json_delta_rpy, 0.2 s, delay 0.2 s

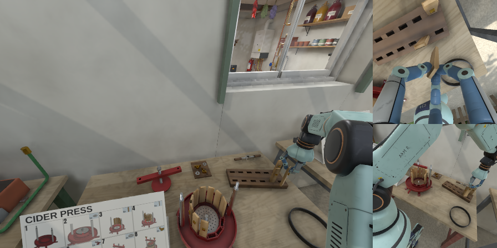R 402 -384 184, 1 -1 -100, -91 -42 0, 6, tips 0 -15 146, 7 6 144, -7 6 143. Base. Camera 65 194 693, 85 -16 -50, -18 -98 0

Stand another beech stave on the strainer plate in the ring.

{"arm": {"position": {"x": -15.5, "y": 25.2, "z": 5.8}, "rotation": {"roll": -0.1, "pitch": 0.1, "yaw": 21.0}, "grip": 0.00, "thumb": {"thumb_x": 0.0, "thumb_y": -1.0, "thumb_z": -0.1}}}
